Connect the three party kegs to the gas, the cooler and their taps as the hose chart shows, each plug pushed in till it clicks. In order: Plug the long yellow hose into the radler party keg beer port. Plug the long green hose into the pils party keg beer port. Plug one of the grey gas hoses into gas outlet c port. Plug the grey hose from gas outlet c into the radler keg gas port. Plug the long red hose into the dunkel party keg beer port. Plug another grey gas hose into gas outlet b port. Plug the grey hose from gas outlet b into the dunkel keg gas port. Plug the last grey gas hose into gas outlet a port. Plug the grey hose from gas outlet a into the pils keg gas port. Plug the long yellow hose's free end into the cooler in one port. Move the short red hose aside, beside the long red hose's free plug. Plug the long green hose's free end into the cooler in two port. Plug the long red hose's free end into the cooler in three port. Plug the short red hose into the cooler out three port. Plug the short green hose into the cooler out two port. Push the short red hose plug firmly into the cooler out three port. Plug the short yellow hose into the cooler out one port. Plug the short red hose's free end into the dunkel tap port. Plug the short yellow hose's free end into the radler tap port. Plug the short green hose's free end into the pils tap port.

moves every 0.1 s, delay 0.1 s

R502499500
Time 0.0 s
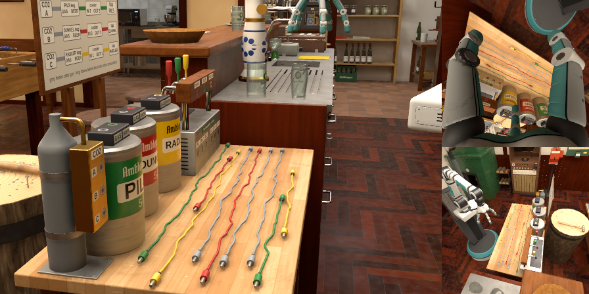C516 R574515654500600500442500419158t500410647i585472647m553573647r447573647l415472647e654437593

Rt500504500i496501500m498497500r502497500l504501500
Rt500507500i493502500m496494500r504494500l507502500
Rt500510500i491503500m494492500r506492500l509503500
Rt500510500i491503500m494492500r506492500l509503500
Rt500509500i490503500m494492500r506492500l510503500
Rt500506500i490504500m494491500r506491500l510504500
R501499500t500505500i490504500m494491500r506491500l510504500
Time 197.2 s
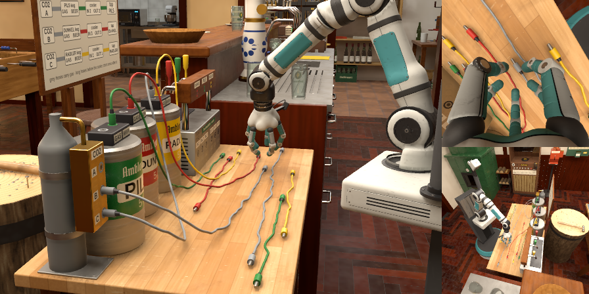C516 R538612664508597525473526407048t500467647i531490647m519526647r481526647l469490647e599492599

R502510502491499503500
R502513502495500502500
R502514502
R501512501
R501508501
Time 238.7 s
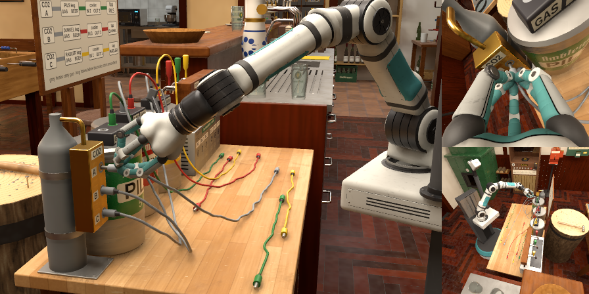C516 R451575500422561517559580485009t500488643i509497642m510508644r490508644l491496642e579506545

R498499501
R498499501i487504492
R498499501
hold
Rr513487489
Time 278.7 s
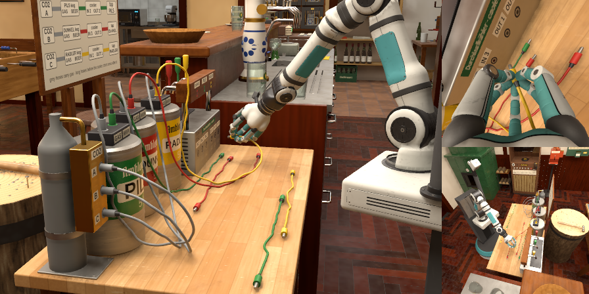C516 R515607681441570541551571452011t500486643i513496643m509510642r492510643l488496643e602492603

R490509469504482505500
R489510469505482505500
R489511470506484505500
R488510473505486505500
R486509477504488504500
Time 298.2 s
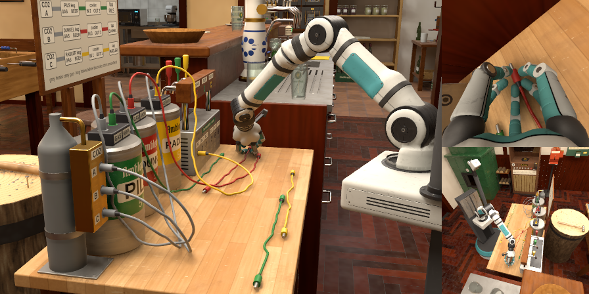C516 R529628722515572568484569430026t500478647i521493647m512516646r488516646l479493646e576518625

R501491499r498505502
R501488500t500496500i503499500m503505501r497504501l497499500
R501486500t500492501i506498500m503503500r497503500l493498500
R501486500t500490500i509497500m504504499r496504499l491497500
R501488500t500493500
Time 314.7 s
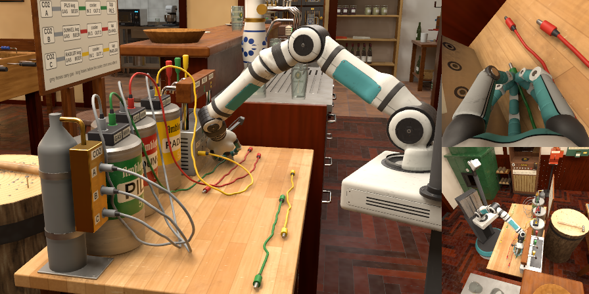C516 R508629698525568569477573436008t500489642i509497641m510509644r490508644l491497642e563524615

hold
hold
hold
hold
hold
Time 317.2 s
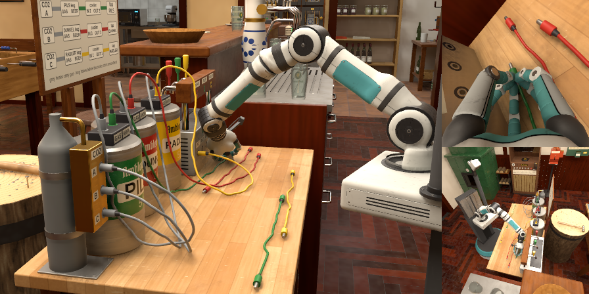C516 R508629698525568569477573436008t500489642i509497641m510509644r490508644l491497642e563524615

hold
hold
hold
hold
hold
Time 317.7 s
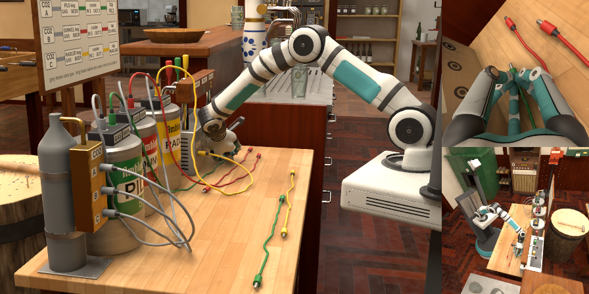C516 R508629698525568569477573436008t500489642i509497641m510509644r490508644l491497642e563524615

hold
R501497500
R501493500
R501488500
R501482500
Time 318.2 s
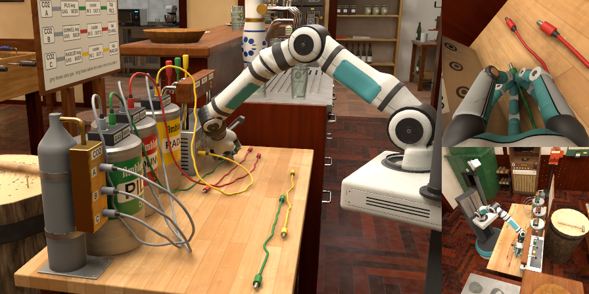C516 R508628698525568569477573436008t500489642i509497641m510509644r490508644l491497642e563523615

R501477500
R501475500
R501478500
hold
R501497501
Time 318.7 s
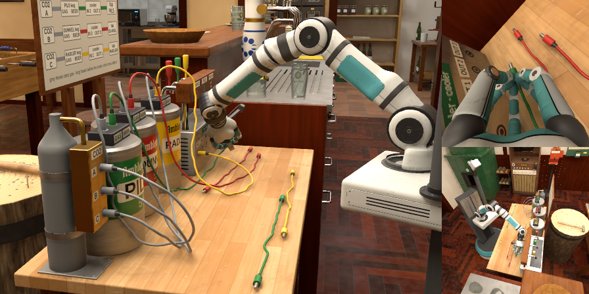C516 R508617698525568569477573436008t500489642i509497641m510509644r490508644l491497642e567518613

hold
hold
hold
hold
hold
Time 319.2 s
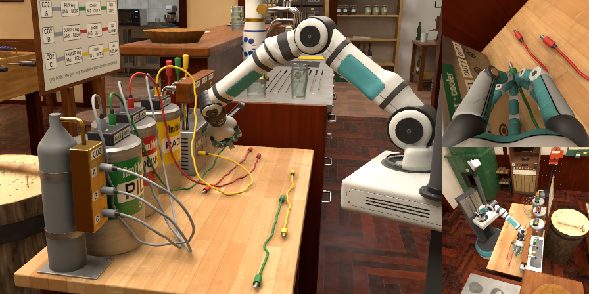C516 R508617699525568569477573436008t500489642i509497641m510509644r490508644l491497642e567518613

hold
hold
hold
hold
hold
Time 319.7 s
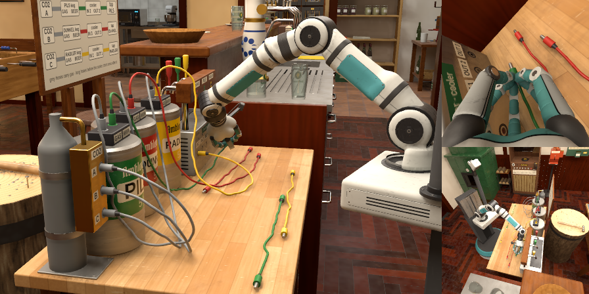C516 R508617699525568569477573436008t500489642i509497641m510509644r490508644l491497642e567518613

hold
hold
hold
hold
hold
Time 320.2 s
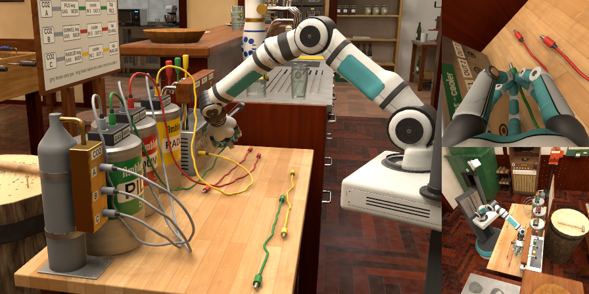C516 R508617699525568569477573436008t500489642i509497641m510509644r490508644l491497642e567518613

hold
hold
R504495499499494500500
R506491498498487500500
R509488498498483500500
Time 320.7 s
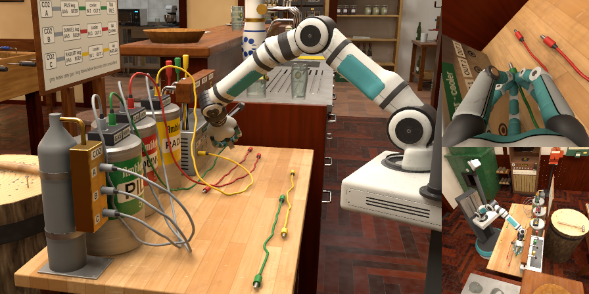C516 R508616698523569569479573435008t500489642i509497641m510509644r490508644l491497642e568517612

R509488497497482499500
R509489497497481499500
R509489497497481500500
R510489495497481500500
R509490495498481500500
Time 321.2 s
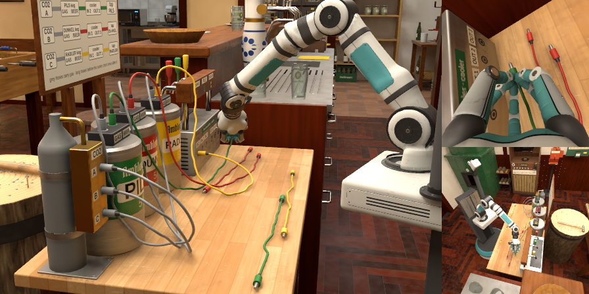C516 R512611697499572570503570428008t500489642i509497641m510509644r490508644l491497642e580504608

R508491494498481501500
R508493493498481501500
R506493492498480500500
R505495492499480500500
R504496491499481501500
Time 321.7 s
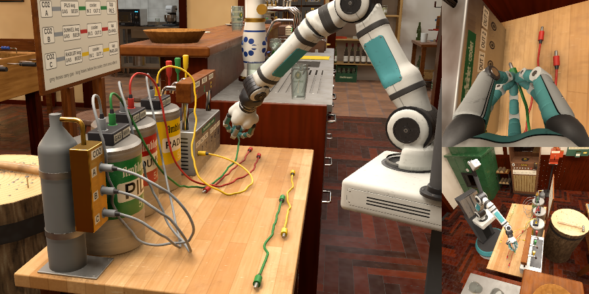C516 R515607693475574562529567432008t500489642i509497641m510509644r490508644l492497642e593496605

R504498489499481501500
R502500488500481501500
R500502487501481502500
R499505486501481502500
R498506485502480502500
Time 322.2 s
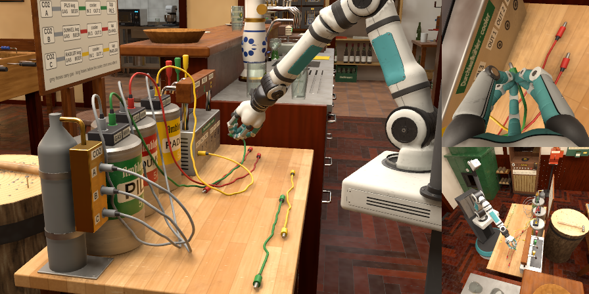C516 R515606687454574549550568446008t500489642i509497641m510509644r490508644l492497642e600493603

R497507483502481502500
R496508483502481502500
R495510482503481503500
R494510483503481503500
R494509483503483503500
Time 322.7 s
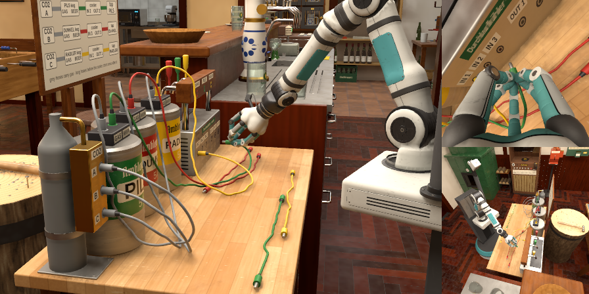C516 R512610677436570532563572470008t500489642i509497641m510509644r490508644l492497642e601494605

R493508485503484503500
R491506489502487503500
R490505492502490502500
R488503497
R486500501
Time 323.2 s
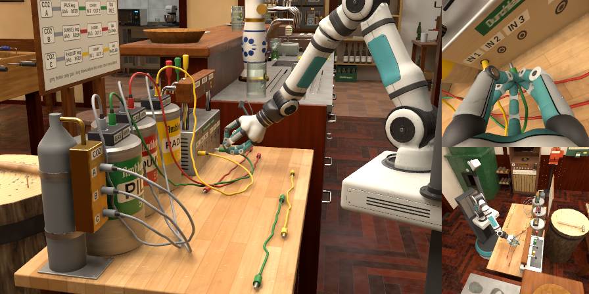C516 R506615670426565518565576492008t500489642i509497641m510509644r490508644l492497642e597496610

R487499503
R491499502
R496499501500499500500
R499498500
R500498500
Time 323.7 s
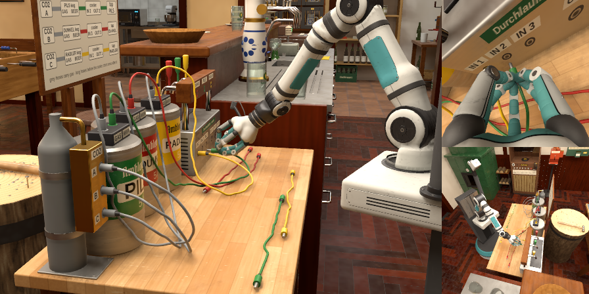C516 R500615670426565516565576493008t500489642i509497641m510509644r490508644l492497642e594498611

hold
hold
hold
hold
hold
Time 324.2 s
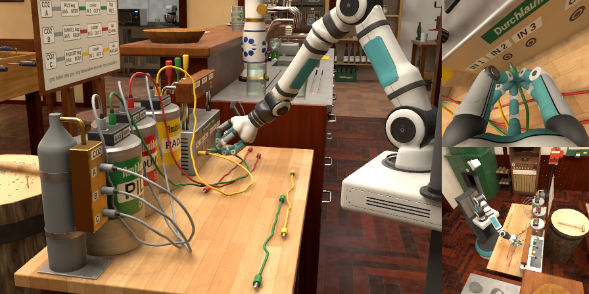C516 R500615670426565516565576493008t500489642i509497641m510509644r490508644l492497642e594498611

hold
hold
hold
R495499501
R490499502
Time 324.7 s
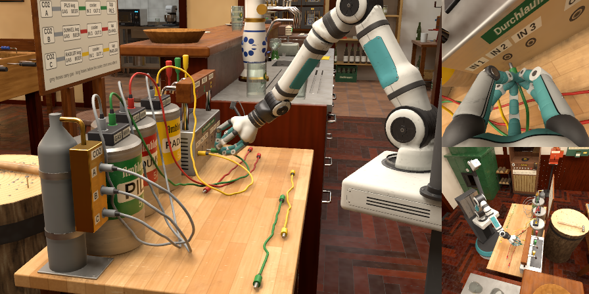C516 R500615670426565516565576493008t500489642i509497641m510509644r490508644l492497642e594498611

R491499502
R495499501
R497498501
R497499501
R496499501
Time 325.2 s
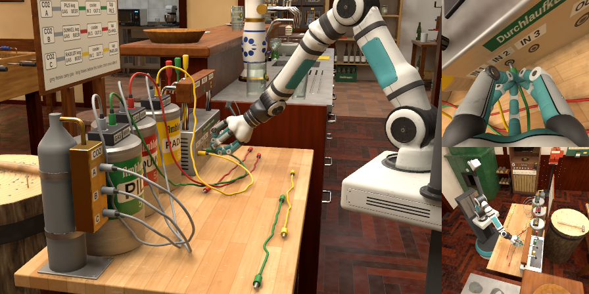C516 R496615671426565516565575493008t500489642i509497641m510509644r490508644l491497642e592499612

R495498501
Rr512489490
R495498500
hold
hold
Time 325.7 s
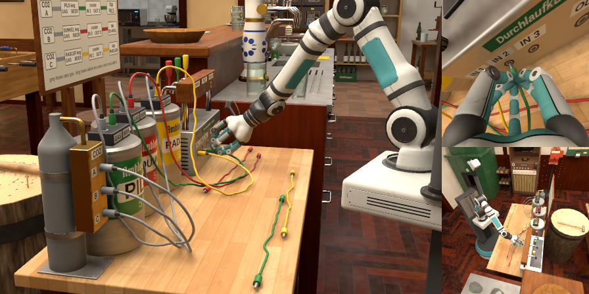C516 R496615672427566516566575493009t500490642i509498641m510510644r490509644l491498642e592500612

hold
hold
hold
hold
hold
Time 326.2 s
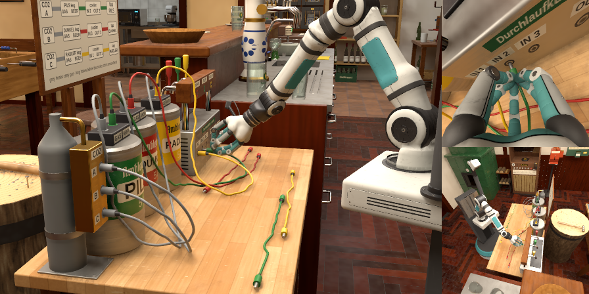C516 R496615671427566516566575493009t500490642i509498641m510510644r490509644l492498642e592500612

R495498501
hold
hold
hold
hold
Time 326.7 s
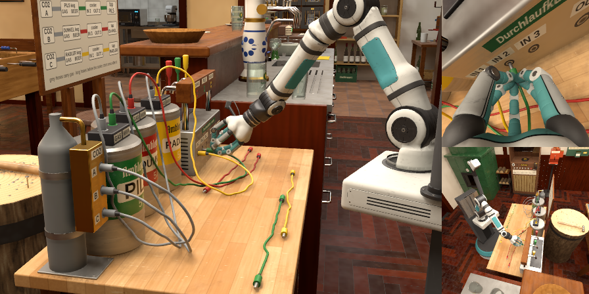C516 R496615672427566516566575493009t500490642i509498641m510510644r490509644l491498642e592500612

hold
R498498500
R501498499
R502498500
R503498500i490503494
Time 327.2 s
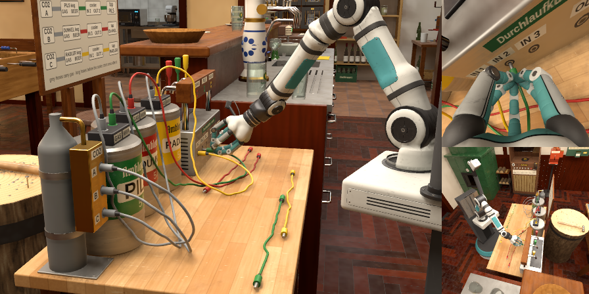C516 R496615671426566516565575493009t500490642i509498641m510509644r490509644l492497642e592499612

R502497500
R501498500
R499499501t500507496
R498499501m488488490
R497499501
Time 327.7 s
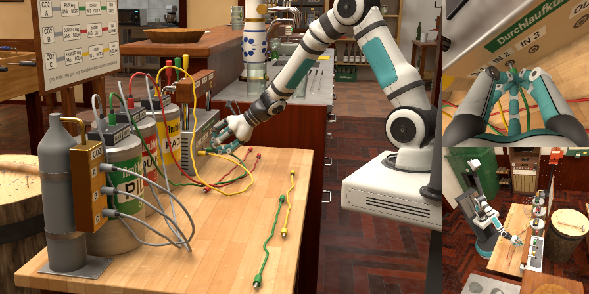C516 R496614672426565516565576493009t500489642i509497641m510509644r490508644l492497642e592499612

R498499500i489503493
R499499500
hold
hold
R495499501
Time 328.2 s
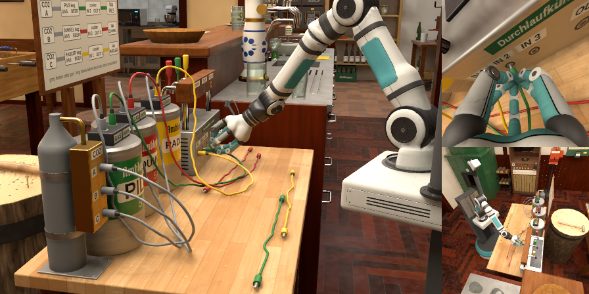C516 R496614672426565516565576493009t500489643i509497641m510509644r490508644l491497642e592500612

R491499502t500513492i482506487m484482483r517482483l519506486
R488499502501500502500t500514491i480506486m482480481r518481482l520506485
R488500503501500503500i480506485r518480481l521507484
R486500504t500514491m482479480
R484500504
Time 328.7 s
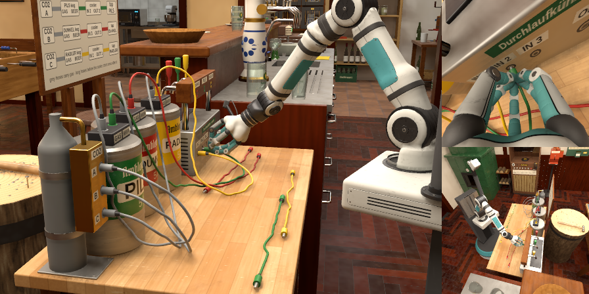C516 R494614672425565517564576493008t500491642i508498641m510510644r490509644l491498642e591501613

R483499504500499500500
R483498504500499498500i480506485l522506484
R483497504500500497500r519478480
R484497504500500498500
R487498503500500501500l522504483
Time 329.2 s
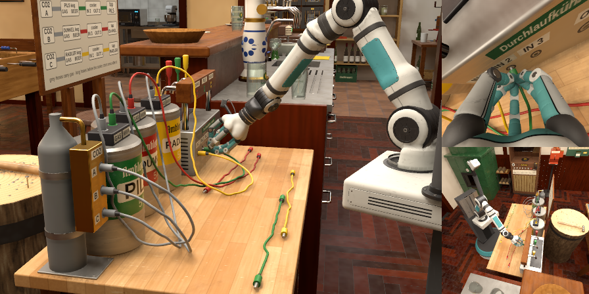C516 R494614672429569516569572493009t500492642i508500641m510511645r490511645l491499642e590501612

R492499502501500505500i479504484
R495500502r519477479
R498500501501500505500
R498500501l522505483
Ri479505484m481477479
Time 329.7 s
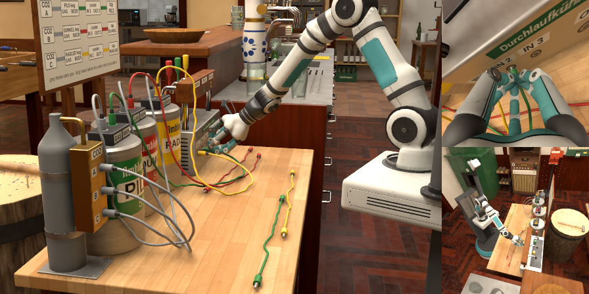C516 R494614672428567516567574493008t500492642i508499642m510510645r490510645l492499642e591500612

hold
hold
Rt500513490
hold
R496498501500499499500
